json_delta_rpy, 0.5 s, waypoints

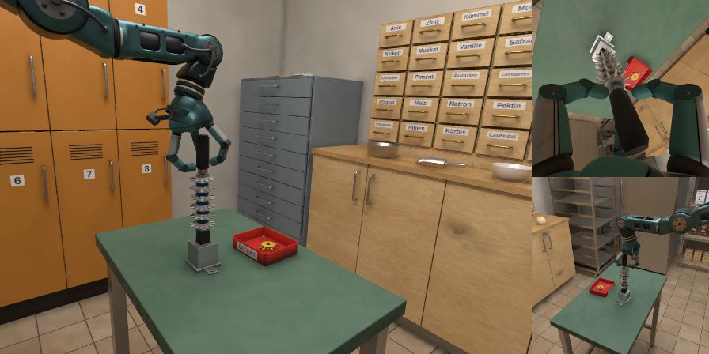R 643 17 243, 29 4 -96, 95 13 29, 37, tips 0 -27 136, 23 13 136, -23 13 136. Base. Camera 325 -635 391, 59 78 -23, 80 -60 4

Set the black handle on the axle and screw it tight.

{"arm": {"position": {"x": -3.1, "y": 4.7, "z": -0.3}, "rotation": {"roll": 0.1, "pitch": 0.0, "yaw": 64.4}, "thumb": {"thumb_x": 0.0, "thumb_y": 0.2, "thumb_z": -0.2}, "index": {"index_x": 0.3, "index_y": 0.0, "index_z": 0.1}, "middle": {"middle_x": 0.0, "middle_y": 0.4, "middle_z": 0.1}}, "base": {"forward": 0.2, "left": 0.0, "turn_left": 0.0}}
